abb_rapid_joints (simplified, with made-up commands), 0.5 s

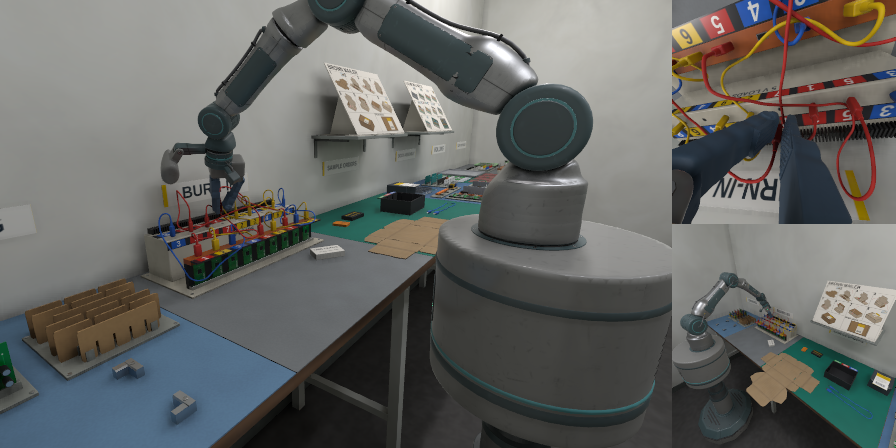R joints -9 50 79 -25 34 58, 766 59 959, 35 -18 -92, 49 87 2, 8. Torso joints 244. Base. Camera -35 670 1177, 55 -79 -27, -82 -57 0
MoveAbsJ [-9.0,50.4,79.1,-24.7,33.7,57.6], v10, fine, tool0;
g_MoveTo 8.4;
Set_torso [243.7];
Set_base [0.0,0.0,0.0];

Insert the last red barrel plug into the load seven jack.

MoveAbsJ [-8.9,51.7,78.5,-25.3,32.8,58.2], v30, fine, tool0;
g_MoveTo 0.0;
